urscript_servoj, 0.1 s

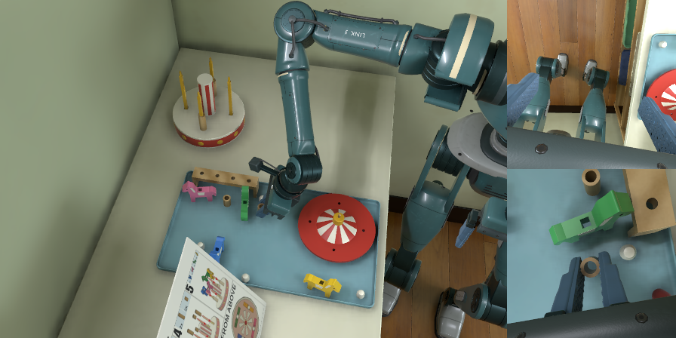R joints 75 91 -113 117 -134 67 120, 299 -512 820, 9 -41 -91, -97 -23 1, 18. L joints 101 8 -86 102 -79 93 -85, 349 -47 1060, 0 0 -100, 0 -100 0, 110. Torso joints 415. Base. Camera 877 -272 1870, -53 -24 -82, -40 91 -1
servoj([1.3110, 1.5901, -1.9729, 2.0378, -2.3456, 1.1774, 2.0953]) # right
rq_move(214) # right
servoj([1.7562, 0.1424, -1.5014, 1.7829, -1.3710, 1.6246, -1.4894]) # left
rq_move(0) # left
set_torso([0.415])
set_base([0.000, 0.000, 0.0000])

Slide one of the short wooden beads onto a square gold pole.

servoj([1.3397, 1.6373, -1.9232, 2.0834, -2.3049, 1.2364, 2.0405]) # right
rq_move(255) # right
set_base([0.000, 0.000, 0.0002])
